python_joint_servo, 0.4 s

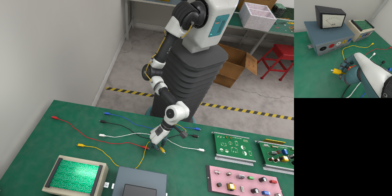R joints -4 25 101 -4 -87 100, 379 -443 85, 23 15 -96, -2 -99 -16, 8, tips 14 35 125, 24 58 126, 6 58 125, -10 42 57, -22 41 52. Torso joints 417. Base. Camera 588 -691 870, -53 33 -78, 44 90 8
arm.servo_j([-0.078, 0.441, 1.758, -0.069, -1.514, 1.752])
arm.gripper.move(0.008)
arm.move_thumb(0.014, 0.035, 0.125)
arm.move_index(0.024, 0.058, 0.126)
arm.move_middle(0.006, 0.058, 0.125)
arm.move_ring(-0.010, 0.042, 0.057)
arm.move_little(-0.022, 0.041, 0.052)
torso.move(0.417)
base.move(0.000, 0.000, 0.000)

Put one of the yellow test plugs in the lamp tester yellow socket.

arm.servo_j([-0.105, 0.548, 1.745, 0.062, -1.644, 2.045])
arm.gripper.move(0.000)
arm.move_thumb(0.016, 0.042, 0.123)
arm.move_index(0.023, 0.053, 0.124)
arm.move_middle(0.006, 0.056, 0.125)
arm.move_ring(-0.010, 0.041, 0.061)
arm.move_little(-0.021, 0.040, 0.055)
